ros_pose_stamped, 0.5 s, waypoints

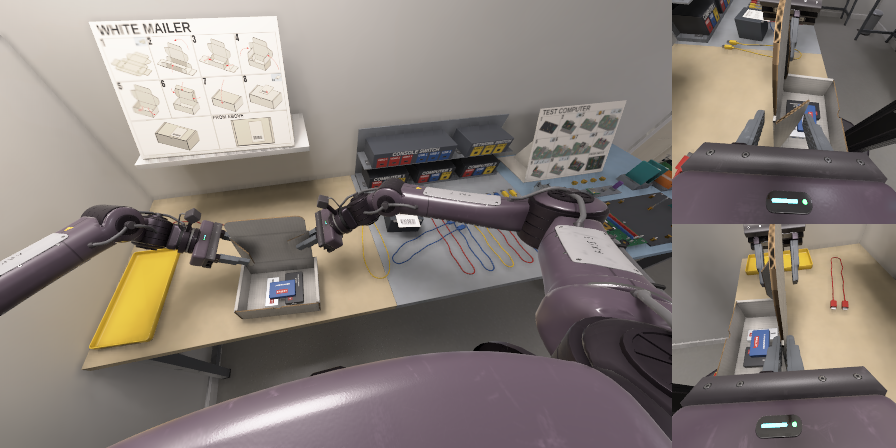R 491 2 155, 7 82 -57, 100 -8 0, 7. L 501 154 155, -7 -82 -57, -100 8 0, 55. Base. Camera 130 -16 687, 60 -14 -79, -22 -98 0
right_pose: {position: {x: 0.4913, y: 0.0021, z: 0.1552}, orientation: {x: -0.652, y: -0.601, z: -0.340, w: 0.313}}
right_gripper: {position: 0.0068}
left_pose: {position: {x: 0.5010, y: 0.1545, z: 0.1547}, orientation: {x: 0.602, y: -0.652, z: 0.312, w: 0.340}}
left_gripper: {position: 0.0546}
base: {forward: 0.0000, left: 0.0000, turn_left: 0.000}

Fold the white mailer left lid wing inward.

right_pose: {position: {x: 0.4904, y: 0.0029, z: 0.1544}, orientation: {x: -0.652, y: -0.602, z: -0.340, w: 0.313}}
right_gripper: {position: 0.0468}
left_pose: {position: {x: 0.5009, y: 0.1460, z: 0.1550}, orientation: {x: 0.600, y: -0.653, z: 0.315, w: 0.338}}
left_gripper: {position: 0.0147}
base: {forward: 0.0000, left: 0.0001, turn_left: 0.000}
